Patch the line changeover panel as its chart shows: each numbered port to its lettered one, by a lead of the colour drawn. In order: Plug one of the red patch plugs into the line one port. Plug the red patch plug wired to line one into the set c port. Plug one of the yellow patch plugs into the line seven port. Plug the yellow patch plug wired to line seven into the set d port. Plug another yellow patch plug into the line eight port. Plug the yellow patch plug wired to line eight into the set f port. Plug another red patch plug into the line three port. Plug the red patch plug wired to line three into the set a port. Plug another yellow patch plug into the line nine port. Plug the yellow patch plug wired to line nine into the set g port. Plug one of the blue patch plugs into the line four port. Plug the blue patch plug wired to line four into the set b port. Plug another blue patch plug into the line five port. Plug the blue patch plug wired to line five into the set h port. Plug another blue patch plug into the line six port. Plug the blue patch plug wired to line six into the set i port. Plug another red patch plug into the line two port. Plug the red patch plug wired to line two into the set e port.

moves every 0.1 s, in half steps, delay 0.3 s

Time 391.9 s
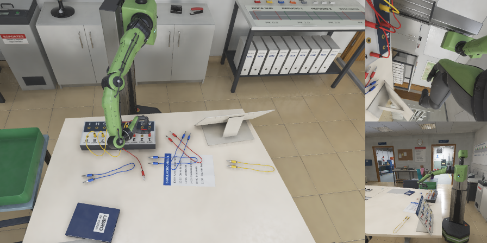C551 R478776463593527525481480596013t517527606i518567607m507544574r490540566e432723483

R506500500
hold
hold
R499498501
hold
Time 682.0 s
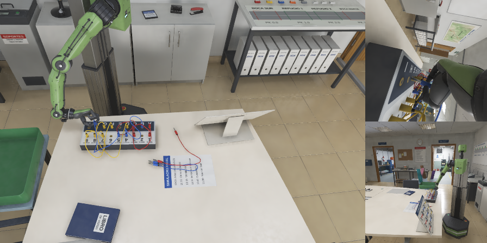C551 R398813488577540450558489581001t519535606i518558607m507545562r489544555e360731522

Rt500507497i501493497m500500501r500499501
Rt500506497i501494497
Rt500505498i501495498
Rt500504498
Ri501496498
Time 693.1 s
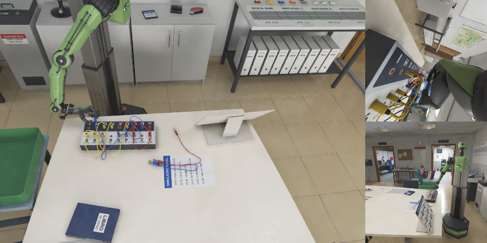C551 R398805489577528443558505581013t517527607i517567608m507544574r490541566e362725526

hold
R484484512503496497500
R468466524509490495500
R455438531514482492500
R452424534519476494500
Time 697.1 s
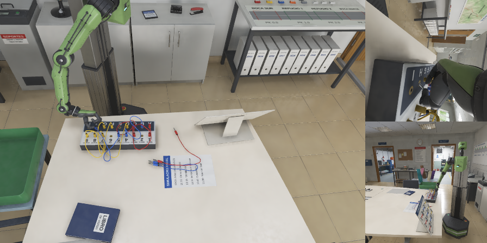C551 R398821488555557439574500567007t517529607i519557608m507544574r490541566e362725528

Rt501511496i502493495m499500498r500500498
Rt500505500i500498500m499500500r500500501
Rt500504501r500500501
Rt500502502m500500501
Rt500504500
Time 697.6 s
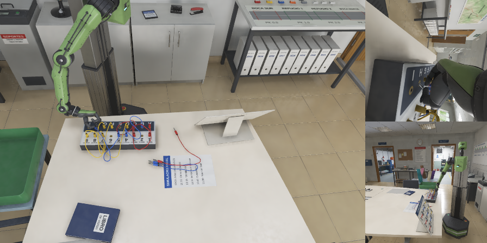C551 R398821488555557439574500567000t517534605i520550606m506544573r490541565e362725528

Rt500504500
Rt500505500
Rt500505500
Rt500501499i500498498r500500499
Rt501502498i501497498m500500497r500500497
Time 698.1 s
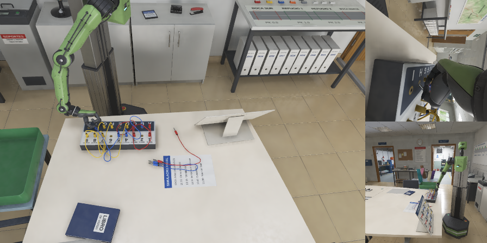C551 R398821488555557439574500567000t517538606i519551608m506544574r490541566e362725528

hold
Rm500500497r500500497
R499498501m500500497r500500497
R494484508501494499500m500500497
R487470515504490496500
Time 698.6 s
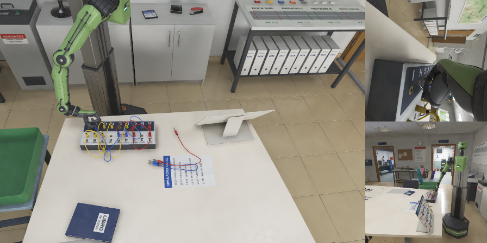C551 R398821488555557439574500567000t518540606i520551608m506544572r490541564e362725528

R478458521507486496500r500501499
R478454523507484496500
R481460521506486495500t500501499
R487470515504490496500
R494484508
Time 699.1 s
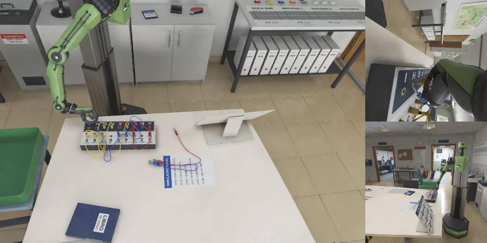C551 R395814492561558446568496573000t518540606i520551608m506544568r490541561e357720526

hold
R500498500
hold
R497494503501498499500i500499499
R487480512507496493500t500498500i499504500m500500501r500499502
R477458519516492488500t500492501i499511500m500499503r500499504
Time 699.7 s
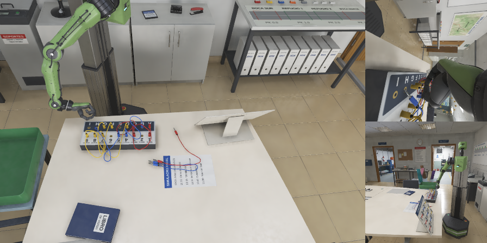C551 R393809495565558452564493577000t517539606i520551608m506544568r490542560e353714525

R471426516525486482500t500489501i498515500m500500505r500499505
R470402500535478481500t500490501i498512500m500500505
R478394465543476490500i499506500m500500502
R489396436548476502500t500498500m500500501
R495416431548482513500
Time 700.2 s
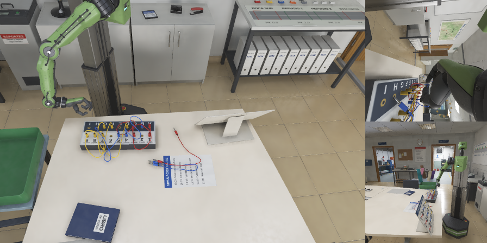C551 R387797499574557466556475579008t517531607i518563608m506543572r490540565e351710523

R498436439542490521500
R497456456530496521500
R497472473519498515500
R499486487510500507500
hold
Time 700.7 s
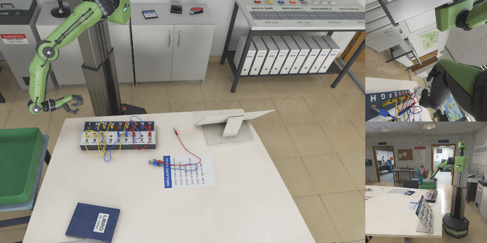C551 R384775485571570504548448571013t517527607i518567608m506543574r490540566e357698505

hold
R500500500
B499500501
B494500508
B486500521
R499500501 B476499535
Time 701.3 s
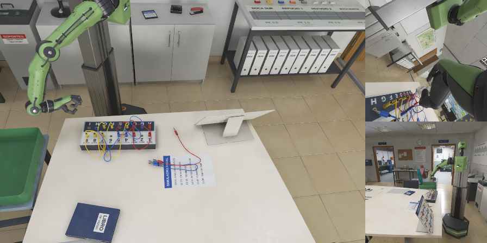C551 R384772483567573509550446567013t517527607i518567608m506543574r490540566e359696502

B467499547
R499498501 B459498556
B454497565
R500500500 B450497571
B448497572
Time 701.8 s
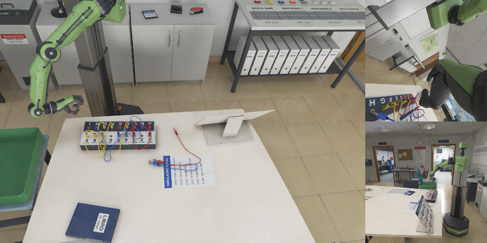C551 R387772483566573515543446572013t517527607i518567608m506543574r490540566e359697500

R500500500 B448496573
B450496572
B454497564
B460498555
B467498546
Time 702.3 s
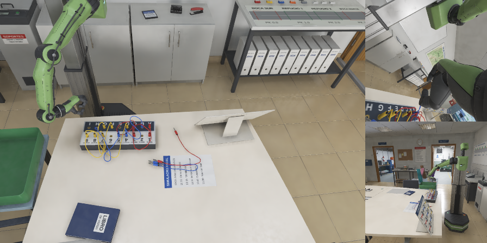C551 R393772485560573533522446581013t517527607i518567608m506543574r490540566e362696494

B475499536
R501500501 B484499522
B493499509
R500500500
hold
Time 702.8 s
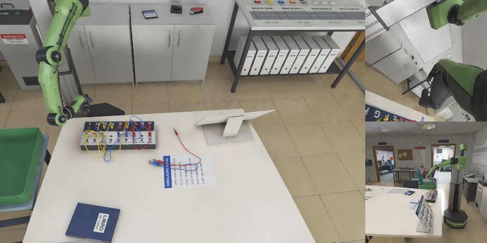C551 R397772488552573544506446584013t517527607i518567608m506543574r490540566e365696491

hold
hold
hold
R500504500 B500500500
R500516500e500516500
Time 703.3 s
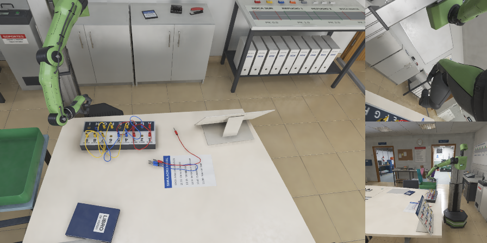C551 R397772488551573544505446584013t517527607i518567608m506543574r490540566e365697490

R500526500e500526500
R500526500e500526500
R500514500e500516500
hold
hold
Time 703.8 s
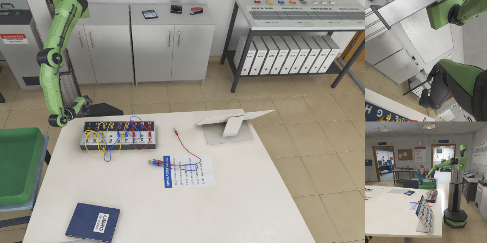C551 R396776488551573544505446584013t517527607i518567608m506543574r490540566e365700490

hold
hold
R503506494498504510500
R506512489498508521500
R508520485498516532500
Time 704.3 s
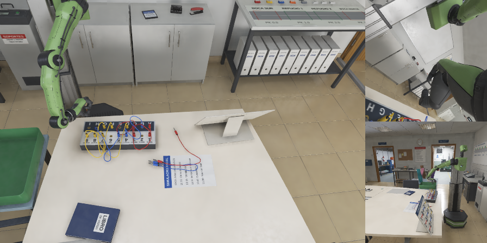C551 R396777488551573545505446584013t517527607i518567608m506543574r490540566e365702490

R510534482496524539500
R510558482492534538500
R506578483486540532500
R498580486485540525500
R493574490487536518500
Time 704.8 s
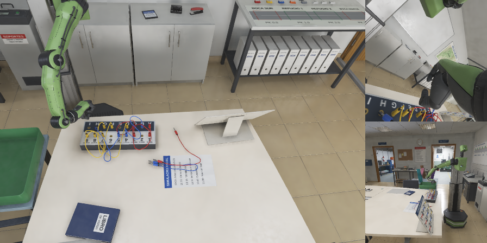C551 R398783484538584538526451583013t517527607i518567608m506543574r490540566e366701490

R492558494488528514500
R494542497491518508500
R497522500496510504500
R500508500
hold
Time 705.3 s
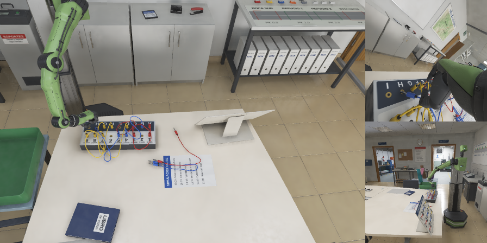C551 R397802481527595517562469572013t517527607i518567608m506543574r490540566e361708494

hold
R500510503496502498500
R501524507493504498500
R504534510492508500500
R504538510490510498500
